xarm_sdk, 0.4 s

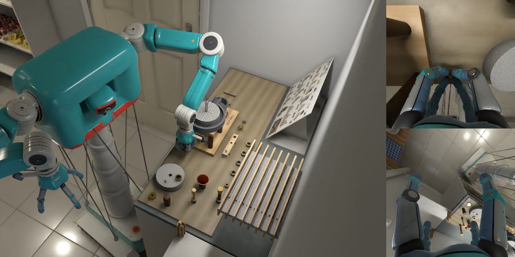R 328 -360 372, 0 0 -100, 0 100 0, 126, tips 0 -73 123, 72 0 123, 0 72 123, -72 0 123. L 373 177 72, 0 0 -100, 82 -58 0, 13, tips 0 13 122, 14 0 123, 0 -14 122, -15 0 123. Base. Camera 952 -543 1279, -39 52 -76, 79 61 1
right.set_servo_cartesian([328.0, -360.4, 372.0, 179.9, -0.3, -179.9])
right.set_gripper_position(850)
right.move_thumb(0.0, -72.6, 123.2)
right.move_index(72.4, 0.0, 123.3)
right.move_middle(0.0, 72.4, 123.3)
right.move_ring(-72.4, 0.0, 123.3)
left.set_servo_cartesian([373.4, 177.4, 71.7, 179.9, 0.0, 54.8])
left.set_gripper_position(90)
left.move_thumb(0.0, 12.9, 122.1)
left.move_index(14.1, 0.0, 122.7)
left.move_middle(0.0, -13.9, 122.3)
left.move_ring(-14.7, 0.0, 122.5)
base.move(0.0, 0.0, 0.0)

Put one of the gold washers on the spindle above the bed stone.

right.set_servo_cartesian([327.8, -360.2, 372.2, 179.9, -0.3, -179.9])
left.set_servo_cartesian([373.5, 178.7, 163.9, 180.0, 0.0, 54.8])
left.set_gripper_position(0)
left.move_thumb(0.0, 11.3, 121.3)
left.move_index(10.0, 0.0, 121.0)
left.move_middle(0.0, -11.1, 121.2)
left.move_ring(-10.8, 0.0, 121.0)
